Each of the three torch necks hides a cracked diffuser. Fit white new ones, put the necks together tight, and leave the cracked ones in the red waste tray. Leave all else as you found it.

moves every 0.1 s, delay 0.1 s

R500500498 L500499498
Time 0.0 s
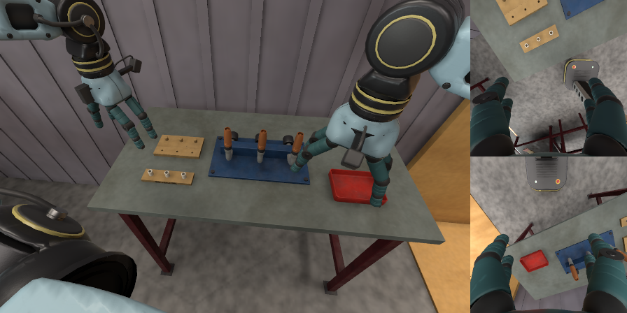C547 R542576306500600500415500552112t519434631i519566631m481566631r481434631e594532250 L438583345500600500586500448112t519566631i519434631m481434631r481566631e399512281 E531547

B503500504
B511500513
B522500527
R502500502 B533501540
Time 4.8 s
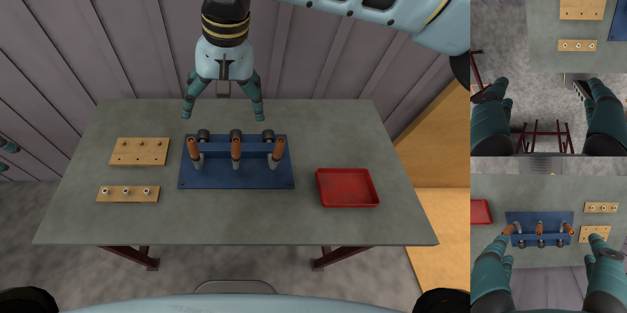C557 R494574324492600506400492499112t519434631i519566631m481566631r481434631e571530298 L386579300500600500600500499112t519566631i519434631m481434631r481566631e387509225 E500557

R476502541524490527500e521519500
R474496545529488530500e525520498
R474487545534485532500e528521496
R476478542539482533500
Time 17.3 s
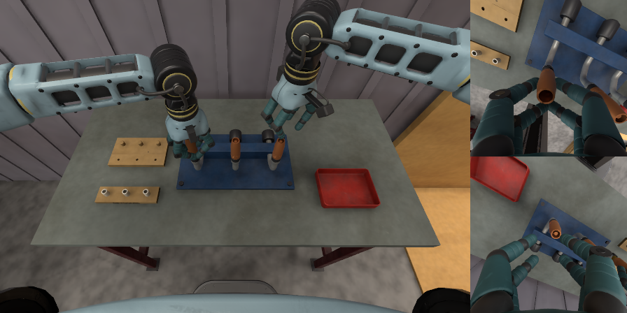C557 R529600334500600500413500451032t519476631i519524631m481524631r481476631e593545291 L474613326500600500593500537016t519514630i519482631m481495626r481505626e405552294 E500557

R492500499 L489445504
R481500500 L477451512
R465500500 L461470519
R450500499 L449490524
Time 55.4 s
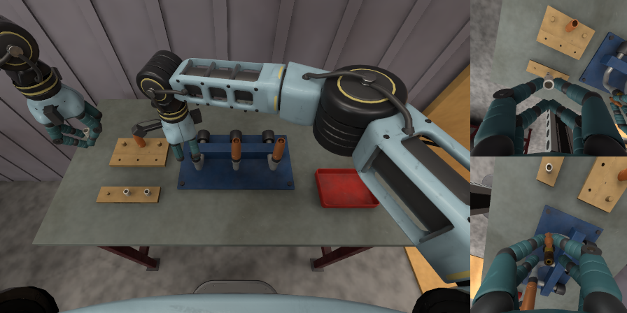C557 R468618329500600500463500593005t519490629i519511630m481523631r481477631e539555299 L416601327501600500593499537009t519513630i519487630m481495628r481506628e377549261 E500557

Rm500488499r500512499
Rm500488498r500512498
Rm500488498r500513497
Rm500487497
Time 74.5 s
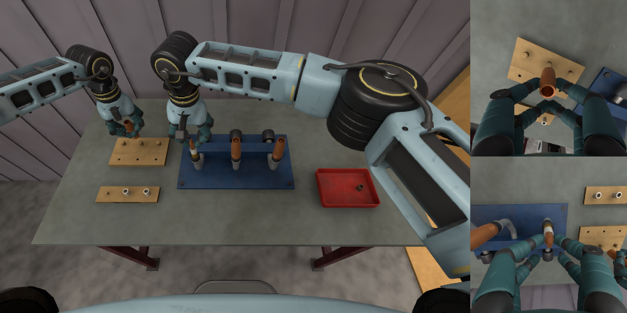C557 R473613336496600502400496498011t519487630i519514631m481523633r481477633e544554300 L422628355500600500593500538016t519515630i519483630m481496627r481505627e395558286 E500557

R492499495499438498500i500502500 L496432477
R491499492500430498500m500499500 L494433469
R491499491501426499500i500502500 L492439461
R493499489501425499500t500497501i500504500m500497499r500503499 L490449450
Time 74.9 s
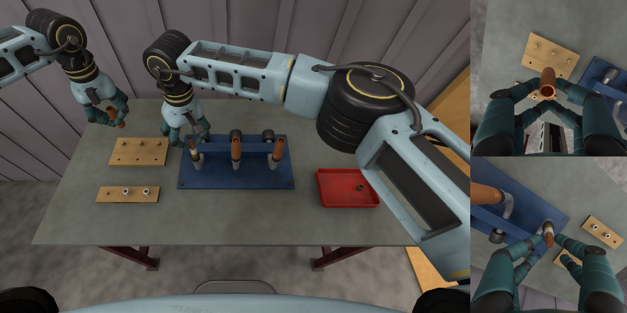C557 R470613334498600499422498438016t519484629i519516631m481526633r481474633e540554299 L421607348500600501593499538016t519515630i519483630m481496627r481505627e388551279 E500557

R495499488501424499500t500496501m500496499r500504499 L490460444
R498499487502424499500r500504498 L490471447
R501500487502424499500i500502500r500503499 L492481457
R504500487501424500500m500498499 L496488472
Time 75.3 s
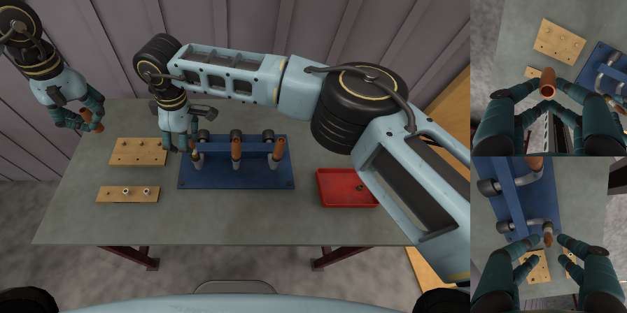C557 R468613331500600499492499400023t519480630i519520631m481522632r481477632e538553299 L417595332500600501593499538016t519515630i519483630m481496627r481505627e380548267 E500557

R506500488500424500500
R508499489500424500500t499499501
R509499491500424500500
R511499492500424500500
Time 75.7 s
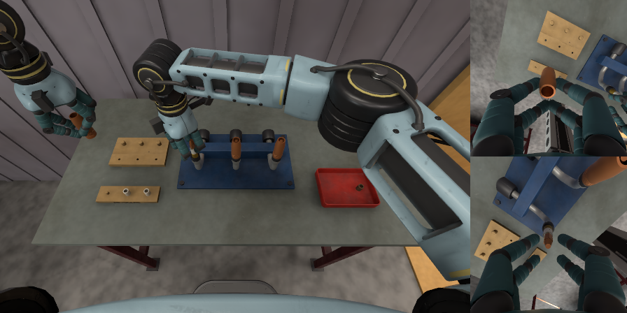C557 R470613328500600500568500427025t519479631i519521631m481521631r481478631e541553300 L416593328500600500593500538016t519515630i519483630m481496627r481505627e377547262 E500557

R512499493500423500500r500501500 L500499498
R513499496500424500500
R513500499500424500500
R513500502499424500500
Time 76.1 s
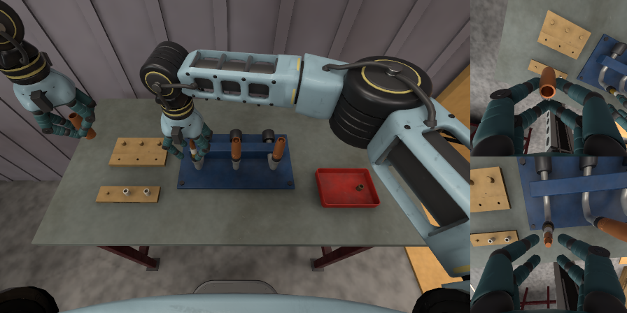C557 R473613326500600500600500501026t518479631i519521631m481521631r481479631e545553301 L416593327500600500593500538016t519515630i519483630m481496627r481505627e377547262 E500557

R512500504499424500500
R511499506499424500500
R509499508500424500500
R507499509500424501500
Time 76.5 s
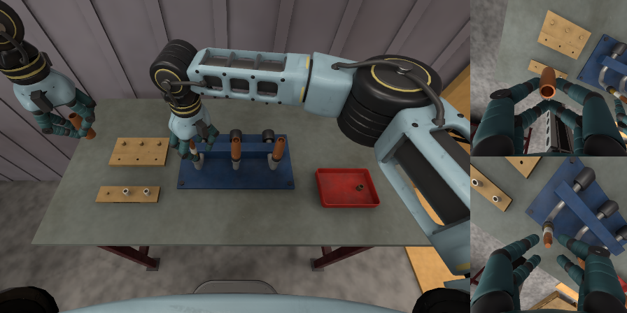C557 R476613328500600500567500575026t518479631i519521631m481521631r481479631e548553301 L416593327500600500593500538016t519515630i519483630m481496627r481505627e377547262 E500557

R505499510500424501500
R503499510500428500500
R501499509500436500500
R500500506500455500500
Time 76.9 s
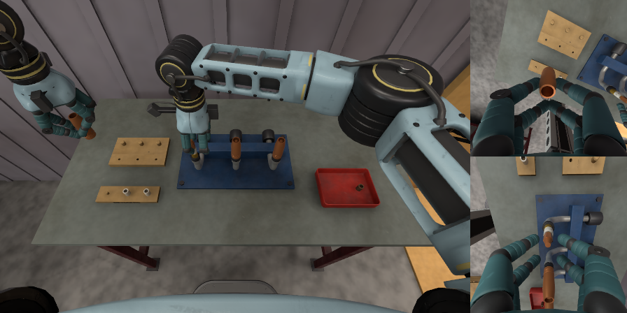C557 R477613332500600500492500600026t518479631i519521631m481521631r481479631e548553301 L416593327500600500593500538016t519515630i519483630m481496627r481505627e377547262 E500557

R500500502500474500500
hold
R502499499 Li500545467
hold
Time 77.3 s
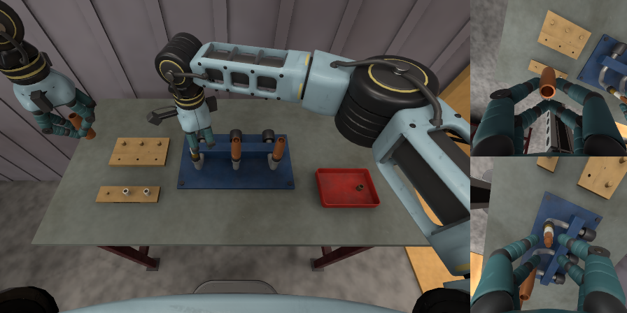C557 R477613333500600500462500593026t518479631i519521631m481521631r481479631e547553301 L416593327500600500593500538016t519515630i519483630m481496627r481505627e377547262 E500557

hold
Rt500506500i500496500m500495500r500506500
hold
R501499498500501500500t500506499i500496500
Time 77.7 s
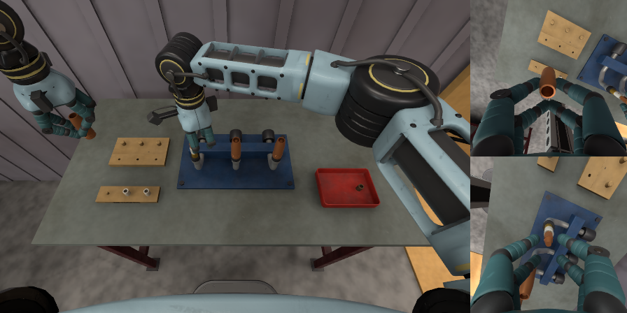C557 R477613333500600500462500592022t518482631i519519631m481519631r481482631e547553301 L416593327500600500593500538016t519515630i519483630m481496627r481505627e377547262 E500557

R501499498500502500500t500506499i500496500m500495500r500506499
R501499498500503501500t500505500i500496500m500495500r500506500
R501500498500507501500t500504500i500496500
R502500496500518500500t500499500i500496500m500496500r500503500
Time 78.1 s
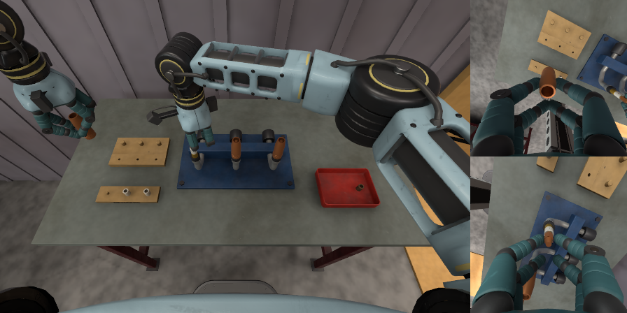C557 R477613333500600500464500593011t518488631i519515631m481513631r481488631e547553301 L416593327500600500593500538016t519515630i519483630m481496627r481505627e377547262 E500557

R502500494500531500500i500496500m500497500
R502500491500548500500t500505498i500494498m500494498r500507497
R501499489501561500500t500516493i500481490m500481490r500521489
R499499487500570500500t501525487i500468480m500469479r500532478
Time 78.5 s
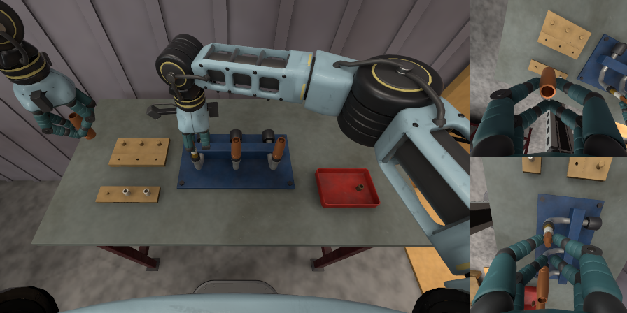C557 R477613331500600500498500600009t518487631i519512631m481508630r481493630e548553301 L416593327500600500593500538016t519515630i519483630m481496627r481505627e377547262 E500557

R497499488500574500500t501527484i500464475m500468476r500532475
R495499489500576500500t500525486i500466477m500470478r500530478
R493499491500576500500t500524487i500467478m500471479r500529479
R491499493500576500500t500523487m500471480r500528479
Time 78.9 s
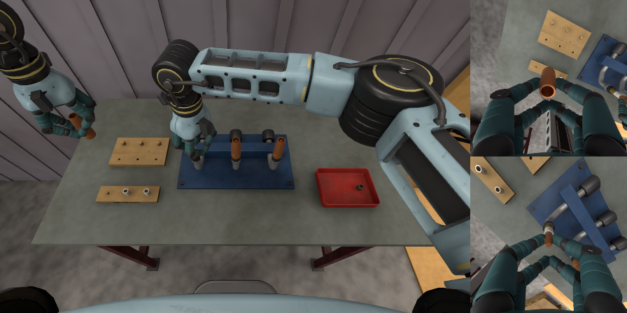C557 R476613328500600500570500571005t518490630i519511630m481506629r481496628e549553302 L416593327500600500593500538016t519515630i519483630m481496627r481505627e377547262 E500557

R490499495500576500500i500468479m500472480r500528480
R490499498500576500500r500527480
R490499500500576500500t500522488m500472481
R490499502500576500500r500527481
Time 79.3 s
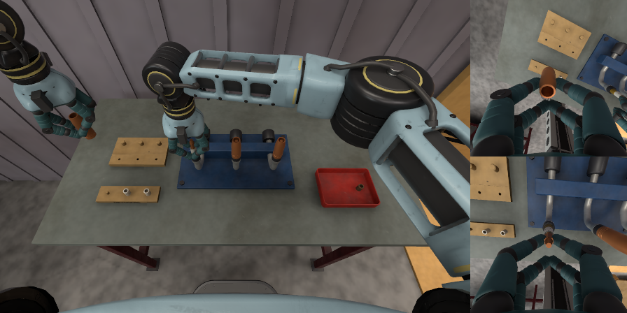C557 R473613326500600500600500497005t518490630i519511630m481506629r481496628e546553301 L416593328500600500593500538016t519515630i519483630m481496627r481505627e377547262 E500557

R491499504501576500500
R493499506501576500500
R494499508501576500500
R496499510500576500500
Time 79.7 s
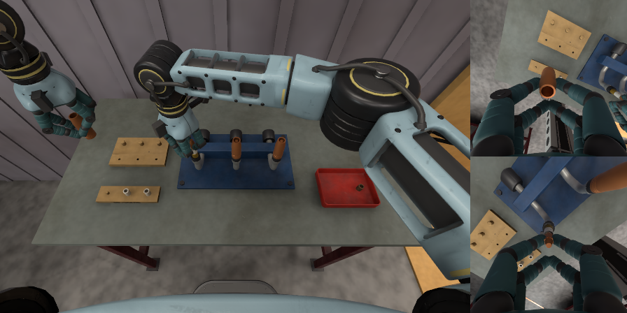C557 R469613328500600500565500424006t518490630i519511630m481506629r481496628e542553300 L416593327500600500593500538016t519515630i519483630m481496627r481505627e378547262 E500557

R499499510500576500500
R501499511500576500500
R504499510500576500500e492504499
R506499510500576500500e496504499 Le501496501
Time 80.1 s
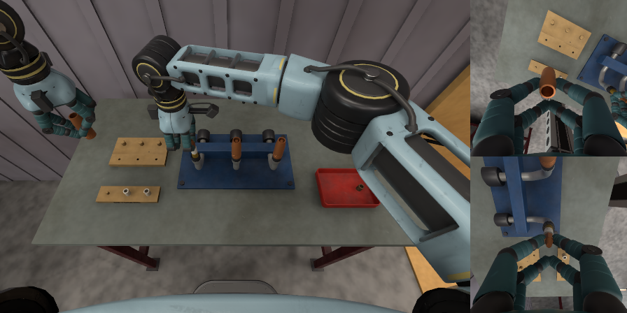C557 R468613332500600499488499401005t518490630i519511630m481506629r481496628e538553299 L416593327500600500593500538016t519515630i519483630m481496627r481505627e377547262 E500557

R508499509501576500500e499504500
R510499507501576499500
R512499505501576499500
R512499503500572500500
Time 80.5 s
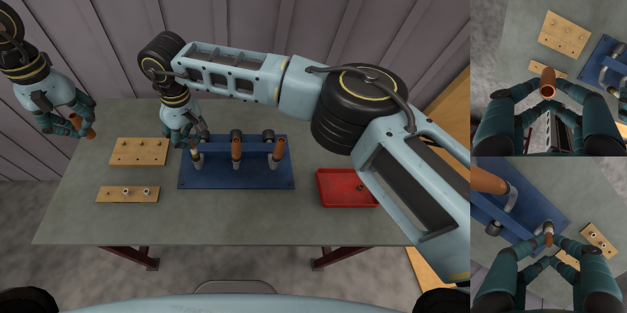C557 R470613335500600500419500442005t518490630i519511630m481506629r481496628e538554299 L416593327500600500593500538016t519515630i519483630m481496627r481505627e377546262 E500557

R511499501500564500500
R509499500500545500500
hold
hold
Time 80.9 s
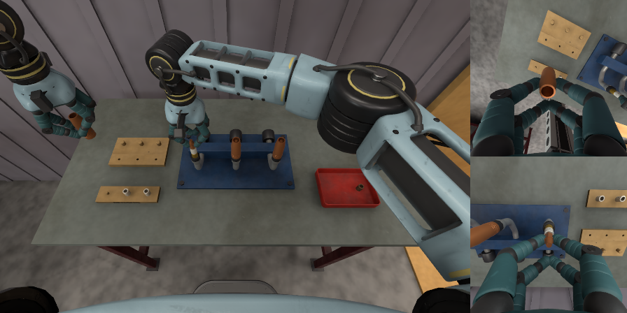C557 R473613336500600500400500503005t518490630i519511630m481506629r481496628e541554300 L416593327500600500593500538016t519515630i519483630m481496627r481505627e377546262 E500557

hold
hold
hold
R501499499500499500500t500516492i500475486m500479487r500521487
R501499499500496500500t500506497i500491496m500492496r500507496
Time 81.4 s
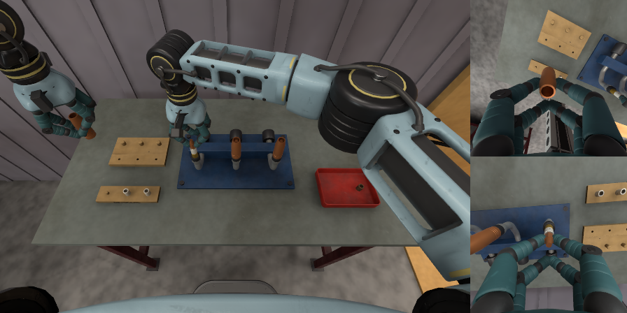C557 R473613336500600500400500507005t519490630i519511630m481506629r481496628e541554300 L416593327500600500593500538016t519515630i519483630m481496627r481505627e377546262 E500557

R499499498500484500500t500499500i500501500m500501500r500499500
R496499498500469501500t500497500i500503500m500503500r500497500
R493499497500451501500t500495500i500505500m500505500r500496500
R492499495500436501500
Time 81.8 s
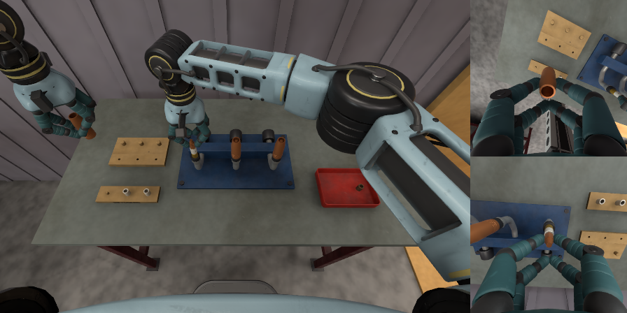C557 R472613336500600500401500488011t519487630i519514631m481509629r481494629e541554300 L416593327500600500593500538016t519515630i519483631m481496627r481505627e377546262 E500557

R491499492500427500500i500502500m500504500r500494500
R492499490501423500500m500505501r500493501
R494499489501422500500t500499501m500505502r500493502
R496499488500421500500t500499501i500501501r500494502
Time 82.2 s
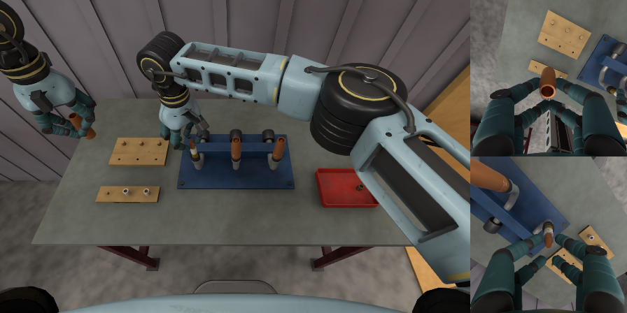C557 R469613334500600500438500422017t519484630i519517631m481514629r481488629e538554299 L416593327500600500593500538016t519515630i519483630m481496627r481505627e377546262 E500557

R499499487500421500500m500503501
R501499486500421500500t500499500
R504499487500421501500
R506499487500421500500m500501500r500499500
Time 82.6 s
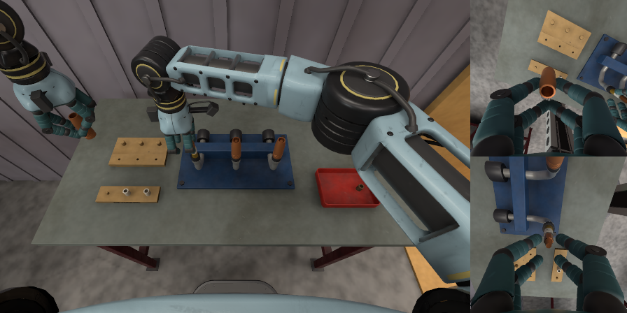C557 R468613330500600500518500402019t519483631i519518631m481517631r481483631e539553299 L416593327500600500593500538016t519515630i519483631m481496627r481505627e377546262 E500557

R509499489500421500500
R511499490500421500500
R512500493500421500500
R513500495499421500500
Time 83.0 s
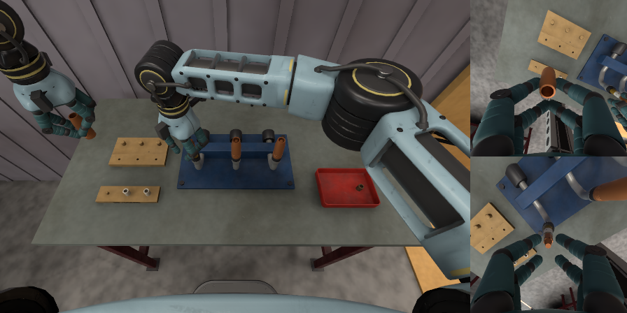C557 R471613327500600500587500450020t519482631i519518631m481518631r481482631e542553300 L416593327500600500593500538016t519515630i519483630m481496627r481505627e377546262 E500557

R514500498499421500500
R514499500499421500500 Lt500471484i500545466
R513499503500421500500
R512499505500421500500
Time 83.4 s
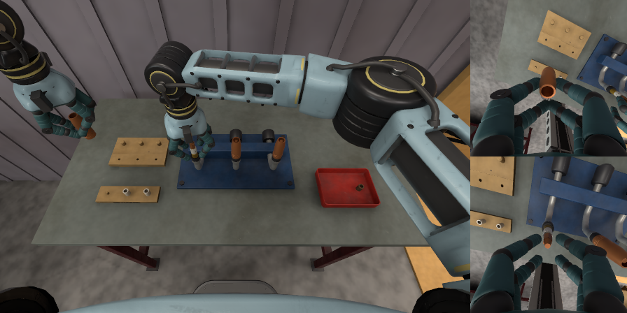C557 R474613327500600500594500533020t519482631i519518631m481518631r481482631e546553301 L416593327500600500593500538016t519515630i519483630m481496627r481505627e377546262 E500557

R510499507500421500500
R508499509500421500500
R505500511500421500500
R503500511500421500500
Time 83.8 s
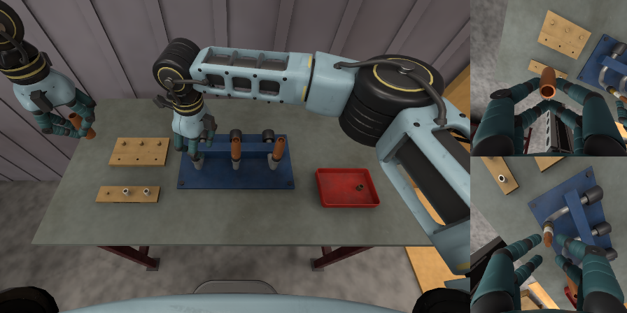C557 R477613329500600500536500593020t519482631i519518631m481518631r481482631e549553301 L416593327500600500593500538016t519515630i519483630m481496627r481505627e377546262 E500557

R500500510500425500500
R499499509500433500500
R499499506500453500500
hold
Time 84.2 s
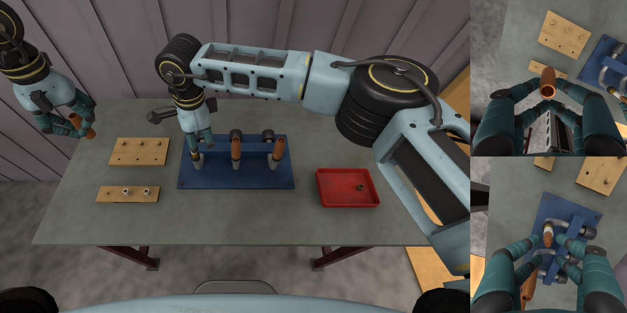C557 R477613333500600500459500591020t519482631i519518631m481518631r481482631e547553301 L416593327500600500593500538016t519515630i519483630m481496627r481505627e377546262 E500557

R501499500
hold
hold
hold
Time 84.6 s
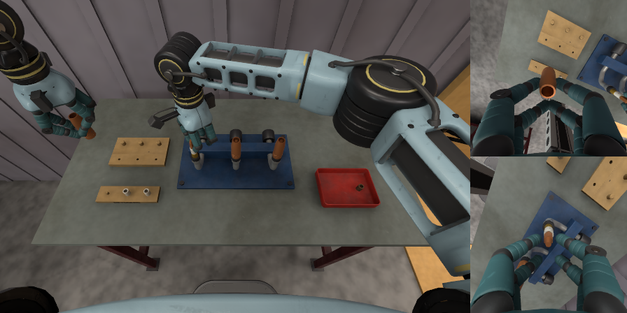C557 R477613334500600500446500584020t519482631i519518631m481518631r481482631e546553301 L416593327500600500593500538016t519515630i519483630m481496627r481505627e377546262 E500557

Rt500505500i500494499m500496500r500505500
hold
R501499498500502500500t500505500i500494500m500496500
R502499498500506501500t500505500i500495500m500496500r500505500
R503499496500518501500t500501500i500499500m500496500
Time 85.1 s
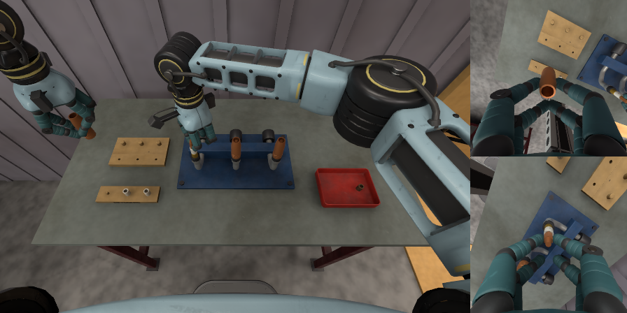C557 R477613334500600500447500585010t519487631i519513631m481514631r481487631e546553301 L416593327500600500593500538016t519515630i519483630m481496627r481505627e377546262 E500557

R503500494500532500500t500506498i500491496m500492497r500508497
R503500491500550500500t500517491i500474485m500476487r500524486
R502500488500564500500t500526484i500462473m500466475r500534475
R501499487500573500500i500464475m500471479r500529479
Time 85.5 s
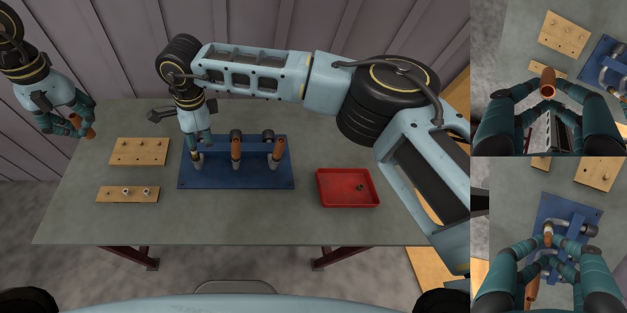C557 R477613332500600500481500598006t519489631i519511630m481506628r481495628e548553301 L416593327500600500593500538016t519515630i519483630m481496627r481505627e377546262 E500557

R499499487500577500500t500525485i500463474m500471478r500529478
R496499488500579500500t500526484i500461471m500469476r500531476
R494499489500579500500t500527483i500460470m500468475r500532475
R492499491500579500500
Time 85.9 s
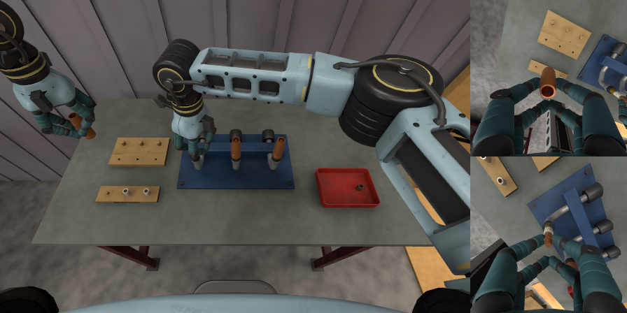C557 R477613328500600500559500581005t518490630i519511630m481505628r481496628e549553302 L416593327500600500593500538016t519515630i519483630m481496627r481505627e377546262 E500557

R490499493500579500500
R489499496500579500500
R489499499501579500500
R489499501501579500500
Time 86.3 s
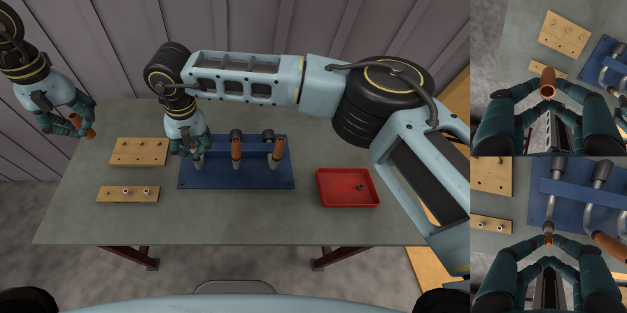C557 R473613326500600500600500508005t518490630i519510630m481505628r481496628e546553301 L416593328500600500593500538016t519515630i519483630m481496627r481505627e377546262 E500557

R490499504501580500500
R491499506501580500500
R493499508501579500500
R496499510501579500500
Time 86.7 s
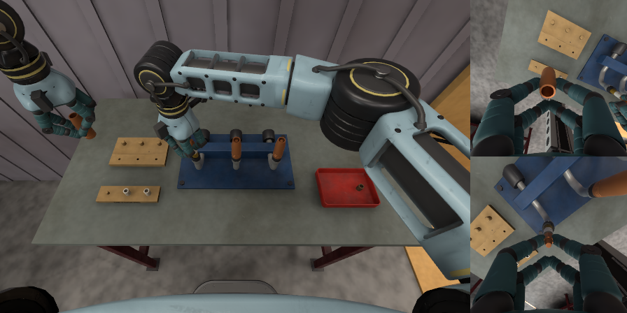C557 R470613328501600500571499429005t518490630i519511630m481505628r481496628e542553300 L416593328500600500593500538016t519515630i519483630m481496627r481505627e378546262 E500557

R498499511501579501500
R501499511501579501500
R503499511500579500500
R506499511500579500500
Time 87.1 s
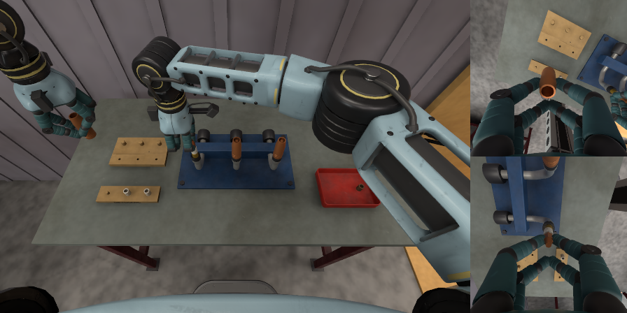C557 R468613331500600500492500400005t518490630i519511630m481505628r481496628e539553299 L416593327500600500593500538016t519515630i519483630m481496627r481505627e378546262 E500557

R508499510500579500500e498505499
R511499508501579500500
R512498506500578500500
R513499503500574500500
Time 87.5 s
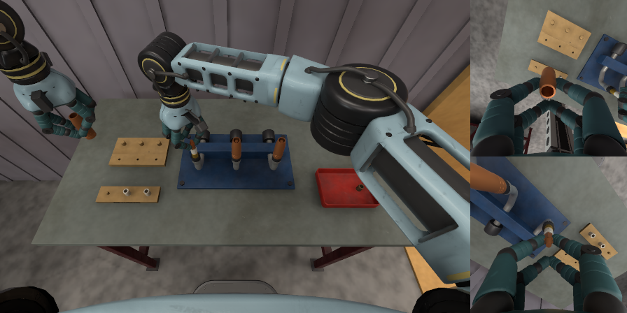C557 R470614335500600500419500441005t518490630i519511630m481505628r481496628e538554299 L416593327500600500593500538016t519515630i519483630m481496627r481505627e377546262 E500557

R512499501500566500500
R509499500500547500500
R506498499
hold
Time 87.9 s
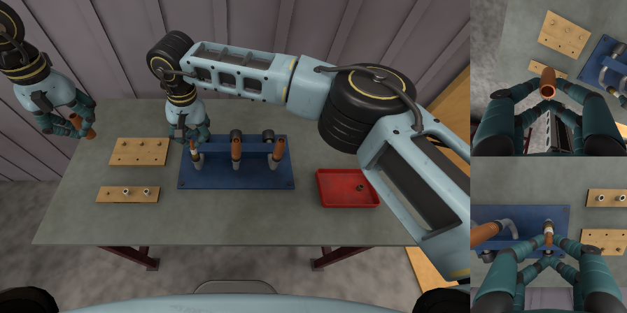C557 R473614336500600500400500504005t518490630i519511630m481505628r481496628e541554300 L416593327500600500593500538016t519515630i519483630m481496627r481505627e377546262 E500557

hold
hold
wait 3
Rt501526484i499461469r500531475
hold
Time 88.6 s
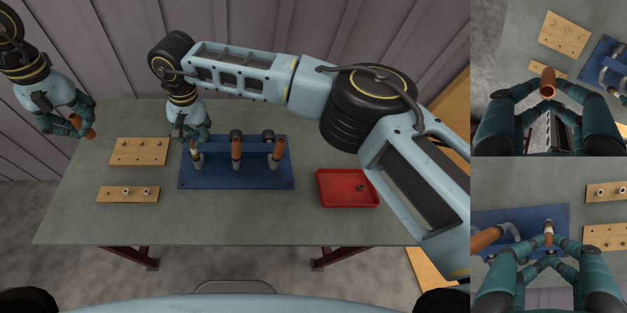C557 R473614336500600500400500509005t518490630i519511630m481505628r481496628e542554300 L416593327500600500593500538016t519515630i519483630m481496627r481505627e377546262 E500557

hold
R502498498500499500500t500514494i499477488m500482490r500517490
R501498498500496500500t499500500i500500501m500501500r500501500
R499498498500484500500t499498500i500502500m500502500r500498500
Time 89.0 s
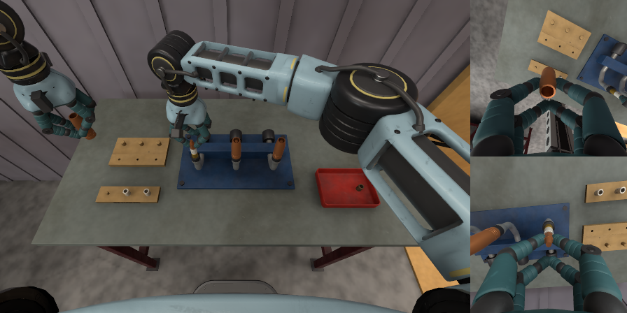C557 R473614336500600500400500509005t519490630i519511630m481505628r481496628e542554300 L416593327500600500593500538016t519515630i519483630m481496627r481505627e377546262 E500557

R497498498500469500500t499496500i500504500m500504500r500496500
R494499496500451500500i500503499
R492499495500437500500
R491499493500428500500
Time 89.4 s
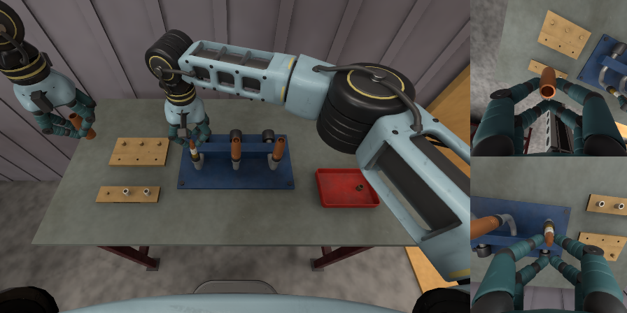C557 R472613336500600500402500482013t518486630i519515631m481509628r481492628e540554300 L416593327500600500593500538016t519515630i519483630m481496627r481505627e377546262 E500557

R492499491500424500500m500501500r500499500
R494499489500422500500m500502500r500497500
R496499488500422500500t500498500i500501500m500504501r500494501
R498499487500421500500i500502500m500506502r500493502 Li500545465
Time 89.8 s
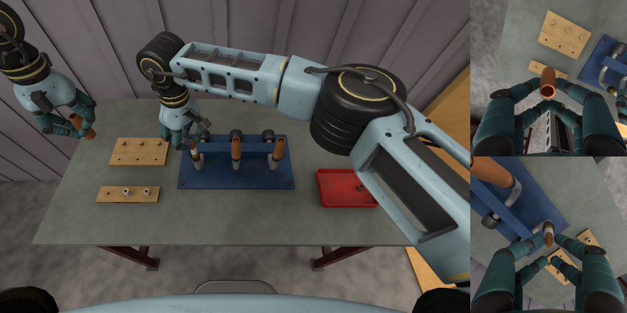C557 R469613334500600499444500417015t518485630i519516631m481510628r481491628e538554299 L416593327500600500593500538016t519515630i519483630m481496627r481505627e377546262 E500557

R501499486500421501500r500494502
R504500486500422501500t500499501m500504502r500496502
R506500487500422501500m500503501
R508500488500422500500r500498501
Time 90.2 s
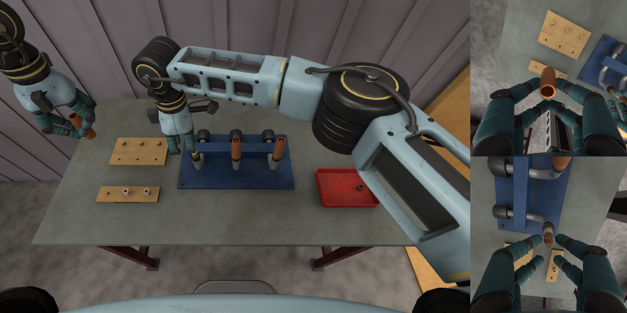C557 R469613330500600500526500404018t518483631i519517631m481516630r481484630e539554299 L416593327500600500593500538016t519515630i519483630m481496627r481505627e377546262 E500557

R510499490500422500500
R512499492500421500500
R513499495500421501500
R514499498500421501500
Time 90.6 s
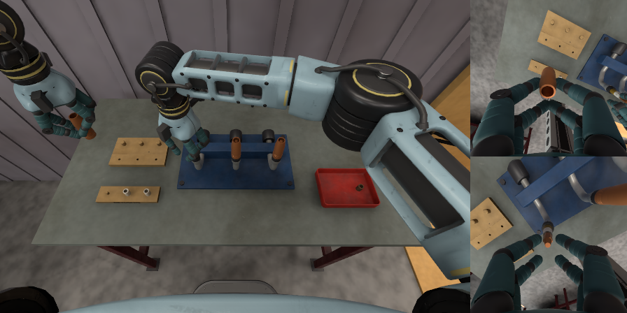C557 R471613327500600500590500456019t518483631i519518631m481518631r481482631e543553300 L416593327500600500593500538016t519515630i519483630m481496627r481505627e377546262 E500557

R514499500500422500500
R513499503500422500500
R512499505500422500500
R510500507500422500500
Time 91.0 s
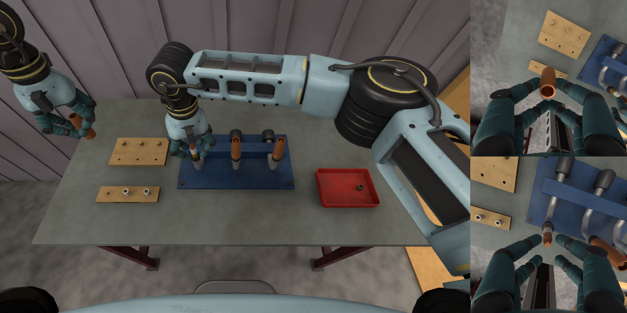C557 R475613327500600500592500539019t518483631i519518631m481518631r481482631e547553301 L416593327500600500593500538016t519515630i519483630m481496627r481505627e377546262 E500557

R508500508500422500500
R506500510500422500500
R504499511500422500500
R501499510500426500500
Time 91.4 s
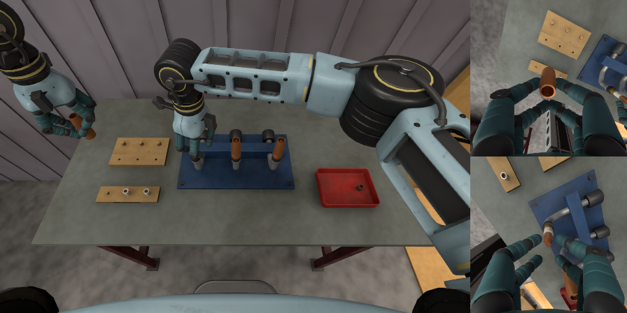C557 R477613330500600500531500595019t518483631i519518631m481518631r481482631e549553301 L416593327500600500593500538016t519515630i519483630m481496627r481505627e377546262 E500557

R500499509500434500500
R499499505500453500500
hold
hold
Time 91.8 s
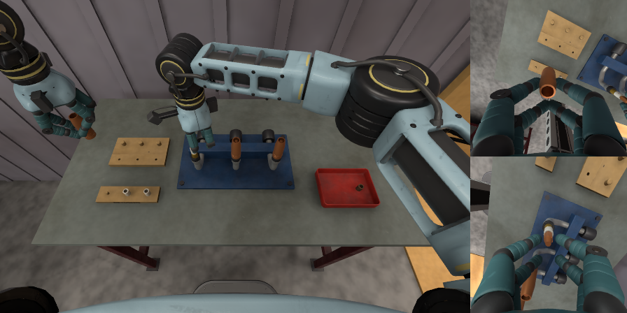C557 R477613333500600500459500591019t518483631i519518631m481518631r481482631e547553301 L416593327500600500593500538016t519515630i519483630m481496627r481505627e377546262 E500557

hold
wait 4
R501500499
R501501499
hold
